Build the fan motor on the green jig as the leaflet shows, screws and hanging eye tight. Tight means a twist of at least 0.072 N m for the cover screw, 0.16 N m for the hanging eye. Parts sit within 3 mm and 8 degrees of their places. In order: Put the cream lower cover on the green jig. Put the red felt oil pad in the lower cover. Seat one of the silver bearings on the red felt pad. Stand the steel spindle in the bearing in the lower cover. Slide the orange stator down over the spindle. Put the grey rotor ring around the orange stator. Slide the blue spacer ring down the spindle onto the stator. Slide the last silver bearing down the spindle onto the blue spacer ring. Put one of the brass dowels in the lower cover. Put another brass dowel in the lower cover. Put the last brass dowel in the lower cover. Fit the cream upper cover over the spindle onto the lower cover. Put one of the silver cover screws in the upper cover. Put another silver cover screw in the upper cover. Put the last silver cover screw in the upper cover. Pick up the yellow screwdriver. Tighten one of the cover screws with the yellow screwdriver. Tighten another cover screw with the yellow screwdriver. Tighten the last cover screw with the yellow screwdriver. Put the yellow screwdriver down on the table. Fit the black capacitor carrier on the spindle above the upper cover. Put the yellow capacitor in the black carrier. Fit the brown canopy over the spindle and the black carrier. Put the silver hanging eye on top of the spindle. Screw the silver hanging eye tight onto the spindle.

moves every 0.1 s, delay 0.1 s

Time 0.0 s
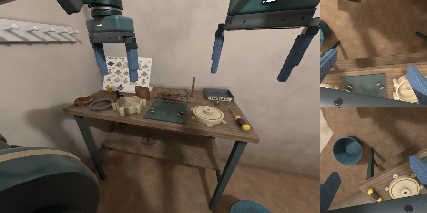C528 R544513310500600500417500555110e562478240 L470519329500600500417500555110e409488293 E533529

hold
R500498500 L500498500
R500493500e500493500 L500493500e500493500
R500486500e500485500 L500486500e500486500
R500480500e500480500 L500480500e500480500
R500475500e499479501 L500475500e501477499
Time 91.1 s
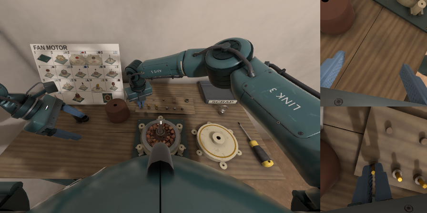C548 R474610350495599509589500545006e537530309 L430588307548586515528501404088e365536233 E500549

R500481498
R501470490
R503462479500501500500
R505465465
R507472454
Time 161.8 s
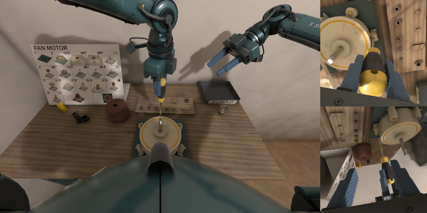C548 R548556347427566480526500404052e613525287 L502567328500600502566498575033e435490298 E500549

L499505500499562500500e493517509
L499505499499563500500e494516508
L499505499499562501500e495516509
L499505499499562501500e495517509
L498505499498562501500e496517508
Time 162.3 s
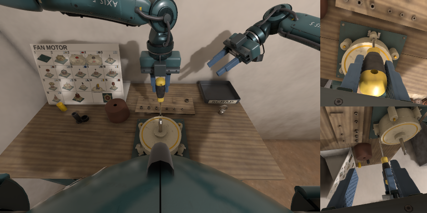C548 R548555347427566480526500404052e613525287 L502567328500600502597500474033e432498302 E500549

L498506499498563501500e496516507
L498506498498562501500
L497506498498562501500
L497506498498563502500
L497506499498563502500
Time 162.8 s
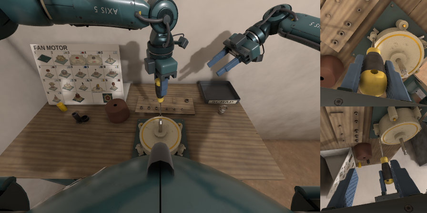C548 R548555347427566480526500404052e613525287 L502567328501600502518502402033e429505305 E500549

L496506499498562502500e500511504
L496506499498562502500
L496506499498562503500
L496506499499562503500
L496506500499562503500e501511504
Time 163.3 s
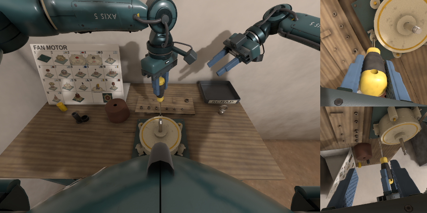C548 R548555347427566480526500404052e613525287 L502566328501600502426502432033e428509306 E500549

L496506500499562503500e501509503
L496506500499558503500e502508503
L496506500499537503500
L496506501499515503500
hold
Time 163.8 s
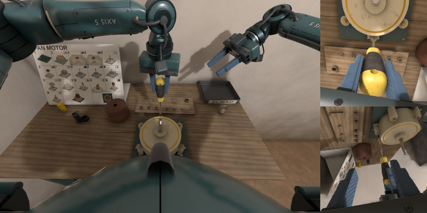C548 R548555347427566480526500404052e613525288 L502567328502600503403501525033e427514308 E500549

hold
L497499500499495503500
L497493500499487503500
L497492499500468503500
L499495499501450502500
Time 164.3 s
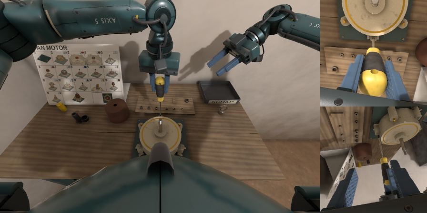C548 R548556347427566480526500404052e613525287 L501565328499600502401499513033e428511307 E500549

L501499499501442501500
L501499500500440500500e502488496
L501499500501440500500
L500499500501440500500
L500500500501439500500
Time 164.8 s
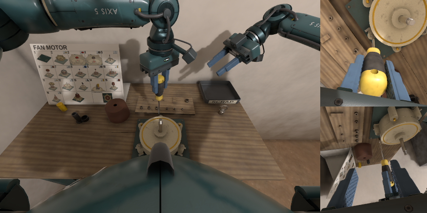C548 R548555347427566480526500404052e613525287 L501564328498600501432499427033e429507306 E500549

L501500501501439500500
L501500500501439500500e503487495
L501499500501439500500
L501499500501439500500
L501500501500440500500
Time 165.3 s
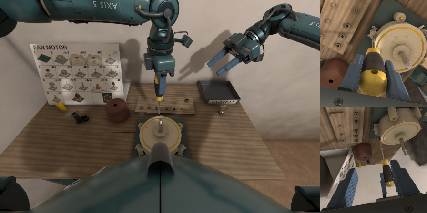C548 R548555347427566480526500404052e613524287 L502564328499600501535501406033e430501303 E500549

L500500501500440500500e504485493
L500500500501440500500
L500499500501440500500
L500499500500440500500
L500499501500439500500
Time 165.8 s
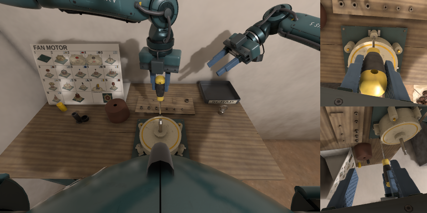C548 R548555347427566480526500404052e613525287 L502564328500600501600500499033e433493299 E500549

L500500500500439501500
L500500500500439501500e511482489
L500499500501440500500
L500499500501440500500
L500499499500444500500
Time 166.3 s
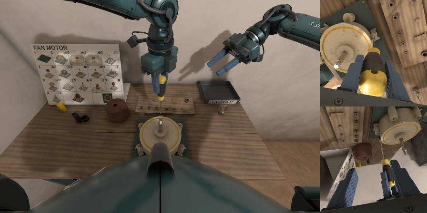C548 R548556347427566480526500404052e613525287 L501565328500600502555499584033e437486295 E500549

L500500500500464500500
L500500500500486500500
L500500500
hold
L500500500
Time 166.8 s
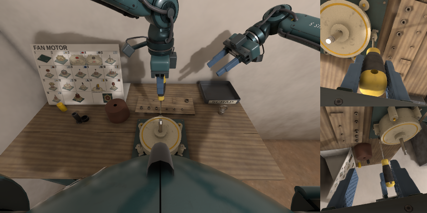C548 R548556347427566480526500404052e613525287 L501565328500600502504498600033e440482292 E500549

L500506500500500500500
L500511501500504500500
L500510501500525500500
L500504500500547500500
L500503500500559500500
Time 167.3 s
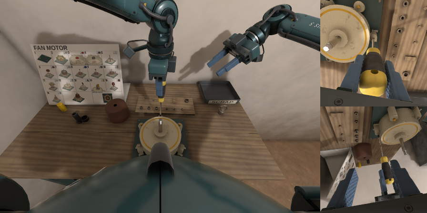C548 R548556347427566480526500404052e613525287 L501567329500600502527498596033e440484294 E500549

L500503500499562500500
L500504500499562500500e490517511
L500504500499563500500e492517510
L500504499499563500500e493517510
L499504499499563500500e493518509
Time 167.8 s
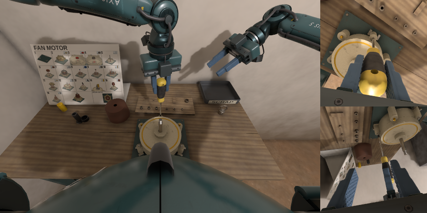C548 R548556347427566480526500404052e613525287 L502567329500600502598500518033e434492299 E500549

L499504499498562500500e494517509
L499504499498562501500
L499504498499562501500
L498504498498562501500
L498505498498562501500
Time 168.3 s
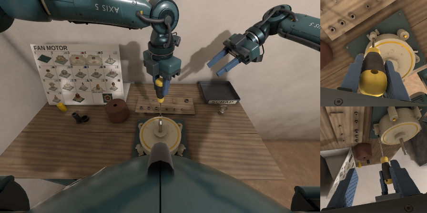C548 R548556347427566480526500404052e613525287 L502567328500600502550502413033e431502304 E500549

L497505498498562501500e498513505
L497505498498563502500e499511504
L497505498498563502500e499512504
L496505498498562502500e499512504
L496505499498562502500e499512504
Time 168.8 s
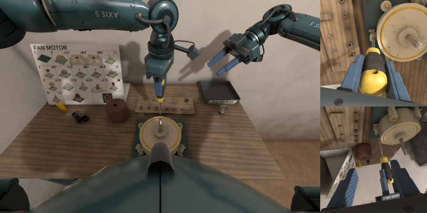C548 R548555347427566480526500404052e613525287 L502567328500600502443502418033e429507306 E500549

L496505499498562502500e499512504
L496505499499562503500e500511504
L496505499499562503500e500511504
L496505500499558503500e501509503
L496505501499537503500
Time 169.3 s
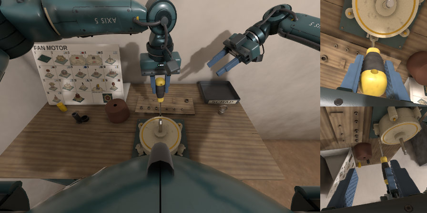C548 R548556347427566480526500404052e613525287 L502567328501600503400501504033e427512307 E500549

L497505500499515503500
L497505500
hold
L497504500499499503500
L497498500499495503500
L497492500499487503500
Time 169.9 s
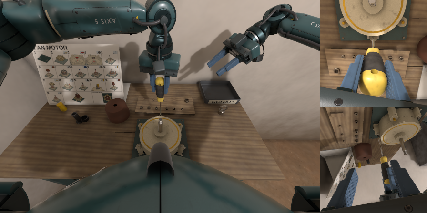C548 R548555347427566480526500404052e613525287 L502567328501600503403500526033e427513307 E500549

L498491499500468503500
L500495498500451502500
L501498499501441500500
L501500500501439500500
L501500500501439500500e502488496
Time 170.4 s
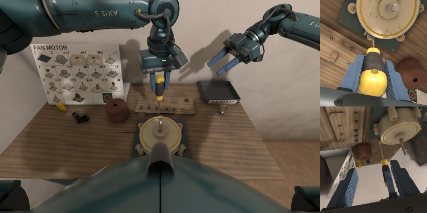C548 R548555347427566480526500404052e613524287 L501564327498600501412499452033e429508306 E500549

L502499501501440500500
L501499501501440500500
L501500500501440500500
L501500500501440500500e503487495
L501500500501440500500
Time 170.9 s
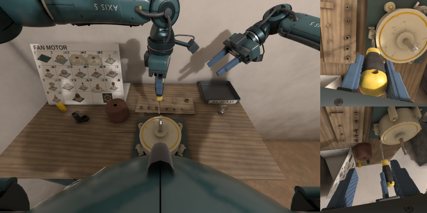C548 R548555347427566480526500404052e613525287 L502564328499600500503501400033e431502304 E500549

L501499501501440500500
L500499501501440500500
L500499501500440500500e505485493
L500499501500439500500
L500500501501440500500
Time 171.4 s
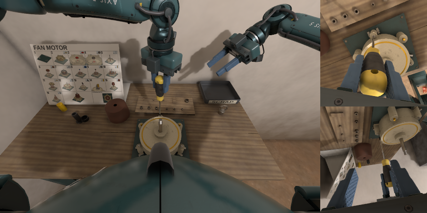C548 R548555347427566480526500404052e613525287 L502564328500600500590500457033e433495300 E500549

L500500500501440500500
L500499500500439500500
L499499501500439500500e510483489
L499500501500439500500
L500499499500440500500
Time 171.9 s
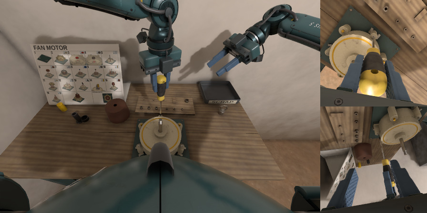C548 R548556347427566480526500404052e613525287 L502564328500600501585499552033e435488296 E500549

L500499499500439500500
L500499499500444500500
L500500500500465500500
L500500500500487500500
L499500500
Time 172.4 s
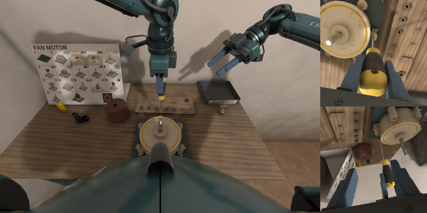C548 R548555347427566480526500404052e613525287 L501564328500600502506498600033e441481291 E500549

hold
L500500500500500500500
hold
L499501500
L498503500
L498507500
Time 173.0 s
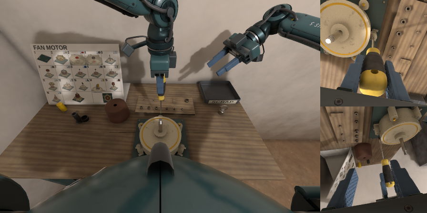C548 R548555347427566480526500404052e613525287 L501565328500600502504498600033e441481291 E500549

L499511501
L500510501500513500500
L500506500500537501500
L500505500500555500500
L500505501499562500500
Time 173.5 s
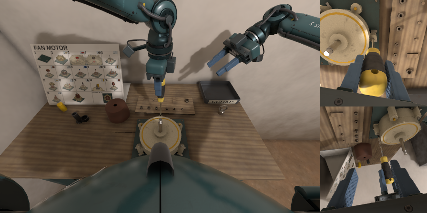C548 R548555347427566480526500404052e613525287 L501567329500600502547498588032e438485295 E500549

L500505500499562500500e490518513
L500506499499562501500e492517511
L500506499499562501500e493518511
L499506499499562501500e493519511
L499506498498563501500e494518510
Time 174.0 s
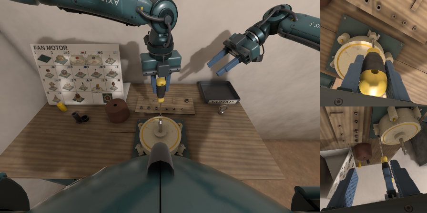C548 R548555347427566480526500404052e613525288 L502567329500600502600500508032e434492299 E500549

L498506498498563501500e495517509
L498506498498563501500e496516508
L497506497498563502500
L497506497498562502500
L497507497498562502500
